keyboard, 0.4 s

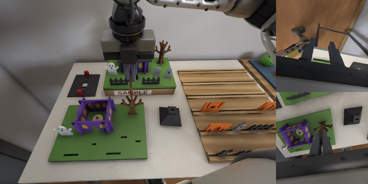R -20 245 262, 0 100 0, 100 0 3, 5. L -468 271 84, 0 100 0, -4 0 100, 34. Base. Head -17 50. Camera 438, 0 77 64, 100 0 0

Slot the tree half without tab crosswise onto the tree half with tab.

R> f10 x5
